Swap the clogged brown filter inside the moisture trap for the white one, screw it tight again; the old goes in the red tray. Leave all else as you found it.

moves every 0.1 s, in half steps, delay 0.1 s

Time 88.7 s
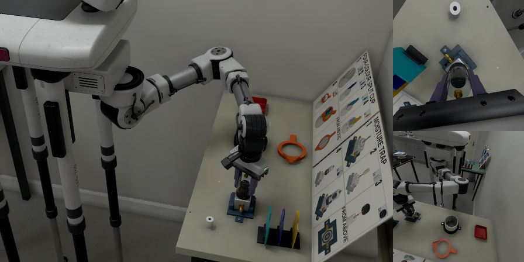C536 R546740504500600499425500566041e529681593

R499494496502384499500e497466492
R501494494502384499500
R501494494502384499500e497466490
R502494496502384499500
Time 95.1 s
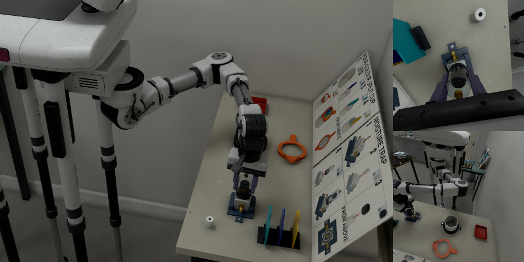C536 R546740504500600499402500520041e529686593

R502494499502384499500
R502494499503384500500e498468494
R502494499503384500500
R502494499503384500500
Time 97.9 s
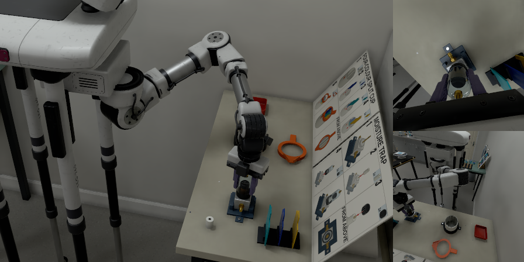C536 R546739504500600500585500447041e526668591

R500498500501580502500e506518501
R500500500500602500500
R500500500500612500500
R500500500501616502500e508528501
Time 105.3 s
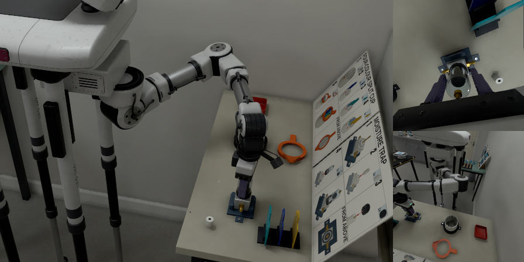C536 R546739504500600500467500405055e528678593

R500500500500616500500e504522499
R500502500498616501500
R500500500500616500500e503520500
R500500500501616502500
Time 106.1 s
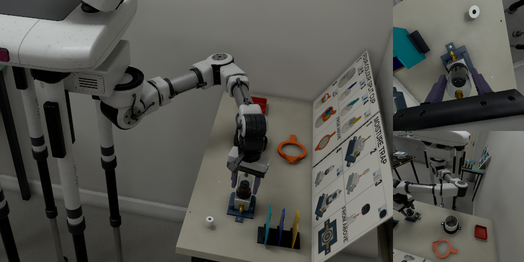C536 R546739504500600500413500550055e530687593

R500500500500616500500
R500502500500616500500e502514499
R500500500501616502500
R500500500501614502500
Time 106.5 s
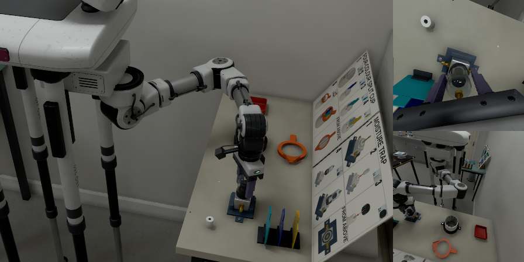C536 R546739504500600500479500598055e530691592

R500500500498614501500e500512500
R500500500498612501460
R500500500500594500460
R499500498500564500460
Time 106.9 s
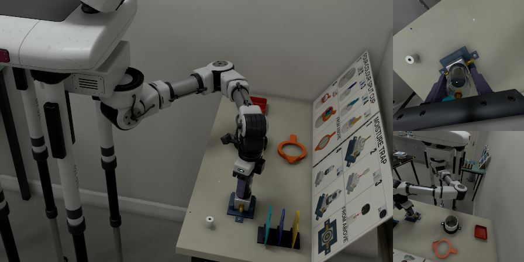C536 R546739504500600500556500583054e530693592

R500502500500514500460
R500502500500466500490e500494500
R500500500500422500490
R500500500500396500490e498486501
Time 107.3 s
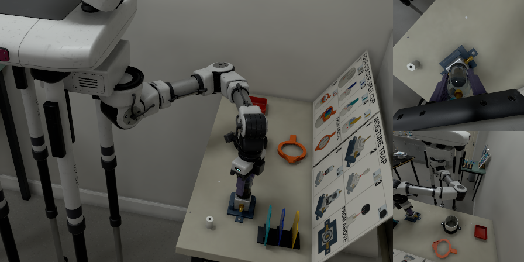C536 R546739504500600500556500583041e531694592

R500500500500386500500
R500500500500386497500e499480498
R500498500502384499500
R500498500502384499500e499476498
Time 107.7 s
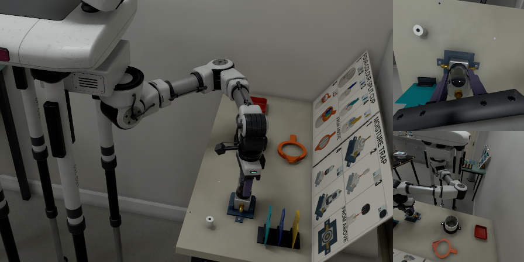C536 R546739504500600500479500598041e530692592

R500496500502384499500
R500496500502384499500e497474500
R500496500503384498500
R500496500503384498500
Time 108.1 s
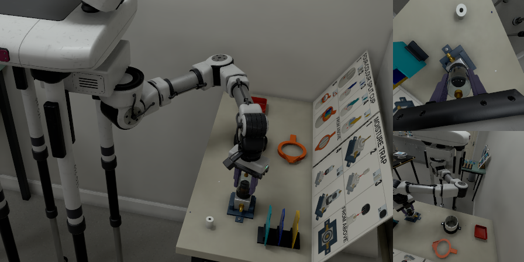C536 R546739504499600499413500550041e530688593

R500496500503384498500e499472496
R502496499502384499500
R502496499502384499500e498470497
R502496499502384499500
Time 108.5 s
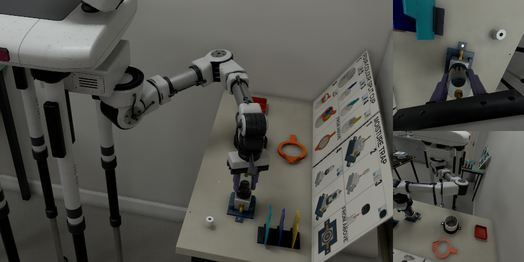C536 R546739504500600499405499469041e529684593

R502496499502384499500e498472494
R502496499503384500500
R502496499503384500500e497466492
R502496499503384500500
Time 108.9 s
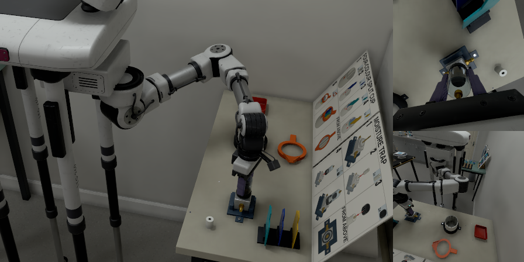C536 R546739504500600499459499409041e528679593

R502496499503384500500e496462491
R502496499503384500500
R502496499503384500500
R500496500503388500500e495464489
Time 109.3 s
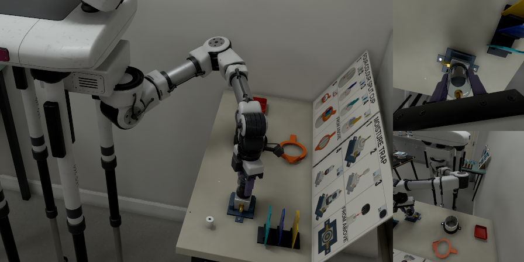C536 R546738504500600500540500408041e527673593

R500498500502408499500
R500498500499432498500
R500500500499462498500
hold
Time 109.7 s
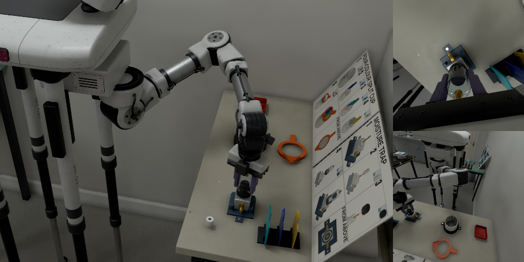C536 R546738504500600500585500447041e526667591

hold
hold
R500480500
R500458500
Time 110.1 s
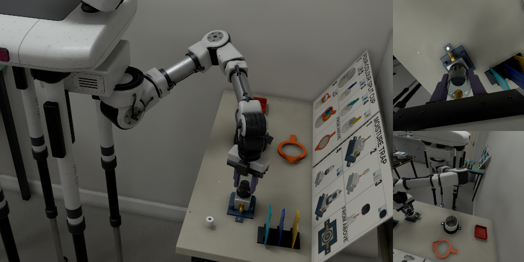C536 R546738504500600500586500448041e526667591

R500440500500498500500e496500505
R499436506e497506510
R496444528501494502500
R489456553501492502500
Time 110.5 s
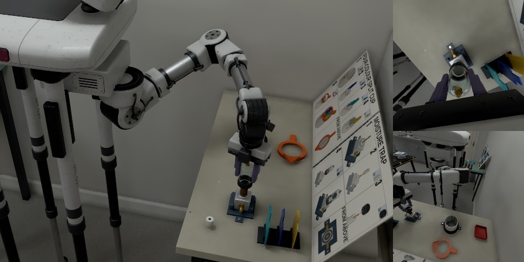C536 R546726504501600500586499449042e525666592

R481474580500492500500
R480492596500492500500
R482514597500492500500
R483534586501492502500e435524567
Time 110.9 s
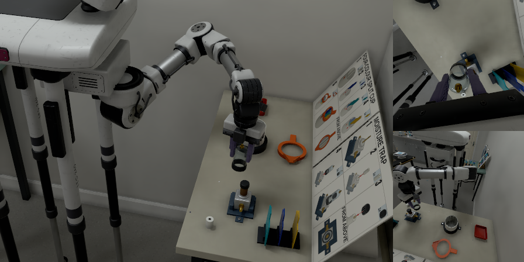C536 R542722521501600500589499455041e514666605

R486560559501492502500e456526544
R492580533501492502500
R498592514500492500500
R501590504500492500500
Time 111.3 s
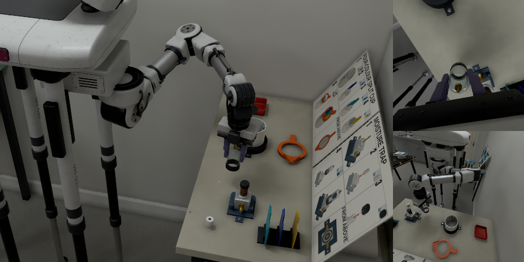C536 R540735532500600500592500460041e505672615

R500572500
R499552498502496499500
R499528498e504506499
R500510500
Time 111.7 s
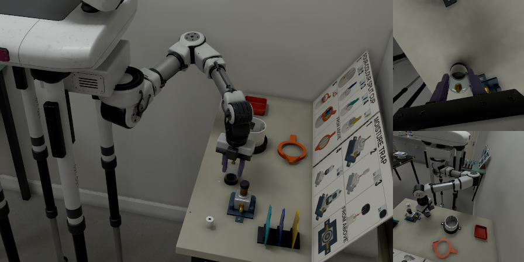C536 R540749532500600500593500464041e507680616

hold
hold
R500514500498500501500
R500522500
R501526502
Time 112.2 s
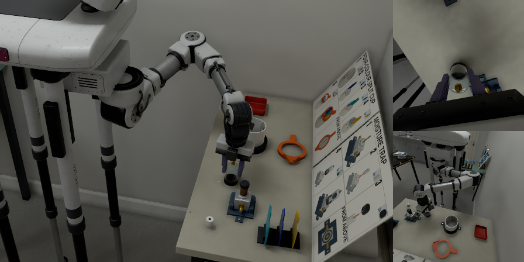C536 R540749532500600501593500464041e507679616

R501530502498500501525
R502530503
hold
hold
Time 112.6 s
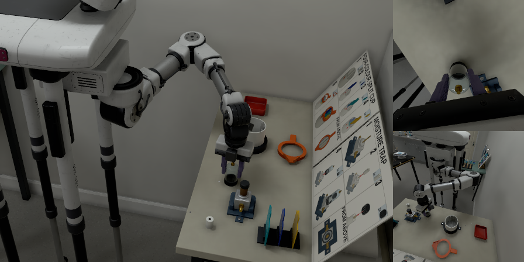C536 R539749532501600500593499464042e507680616

hold
hold
hold
hold
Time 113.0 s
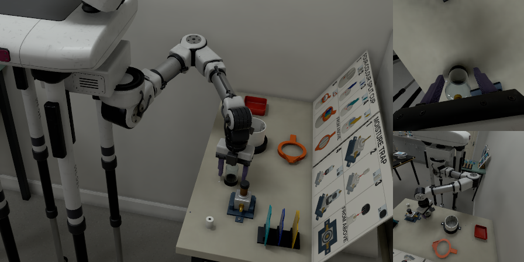C536 R540753533500600500593500464066e507682616

hold
hold
hold
R500494500
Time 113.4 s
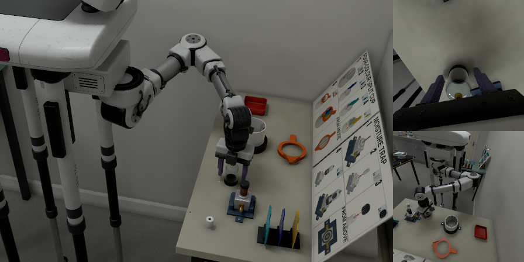C536 R540753532500600500593500464066e507682616

R500486500501504502500
R500478500501524502500
R500474500500548500500
R500466500498578501500e496492501
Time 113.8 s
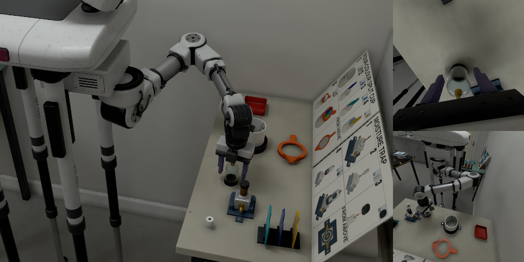C536 R540750532500600500591500458066e507681616

R498462501498600501500e494494502
R501456502500612500500e495496504
R501454502500614500500
R500452500500614500500
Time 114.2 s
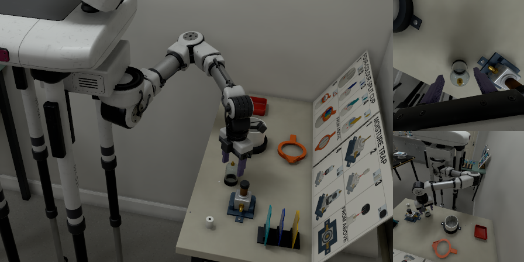C536 R540743532500600500555500416066e506680616

R502454499501614502500
R502454496501614502500e511504492
R503456490500614503500e514504492
R503462480498614501500e524510482
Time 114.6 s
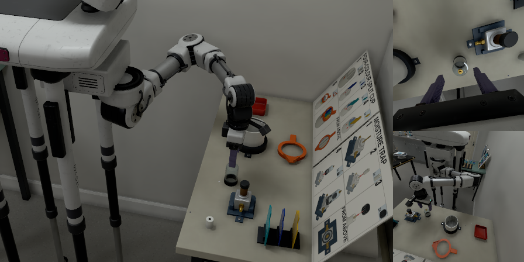C536 R540732532500600500466500406066e507681616

R505470469500614500500e530494476
R508482460500616500500e534484468
R510492456500616500484e539496465
R510500453498614501500e540506463
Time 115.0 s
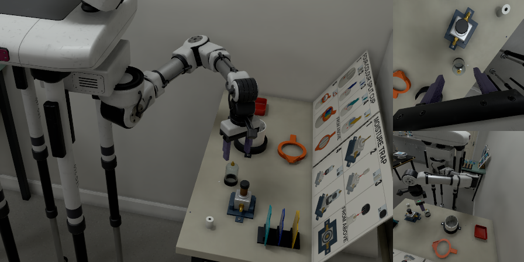C536 R541726526500600500408500461066e513681611

R510500453498614501500e535490463
R510500453500614500500e535494463
R510500453500614500500e539514459
R509502454500614500500e538518457
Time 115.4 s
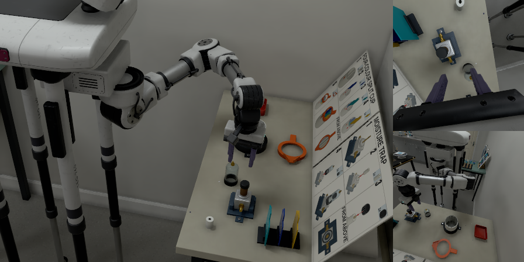C536 R543725517500600500409500541050e520680603

R508506457498614501500e526490464
R508510460498614501500e524496465
R507516465498614501500e525518467
R506524474498614501500e522540476
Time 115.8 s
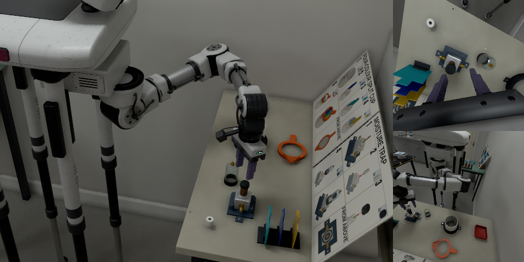C536 R545726508499600500468499595050e527681595

R504528485498614501500e513538488
R501528494499614498500e503516498
R499528498499612498500e496498508
R498522501500592500500e498502504
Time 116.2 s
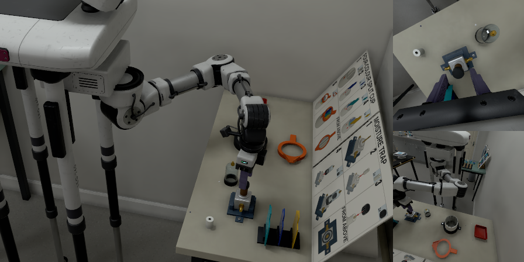C536 R546731504499600500539500592050e530687592

R498516501498566501460e500512500
R500508500498536501460
R500504500500514500460
hold
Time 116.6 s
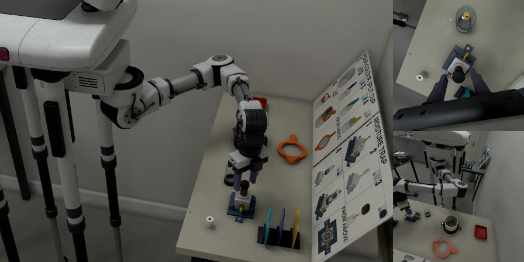C536 R546735504500600500584500554050e530688593

hold
R500500500500500500462
hold
hold
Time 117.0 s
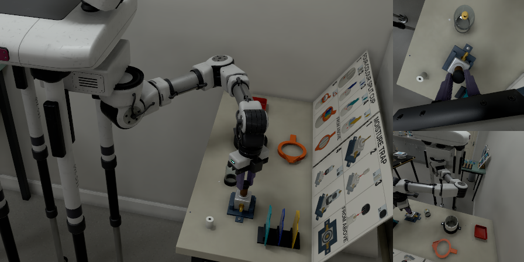C536 R546735504500600500585500553026e530688592

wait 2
R500500500500476500500
R500500500500450500500
R500500500500420500500e497484502
R500498500500398500500
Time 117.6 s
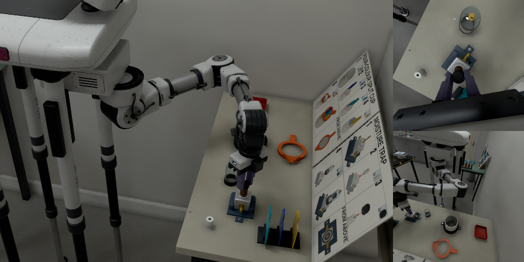C536 R546735504500600500575500566026e530688592

R500498500500388500500e496476501
R500498500502384499500
R500496500502384499500e496472501
R501496502502384499500
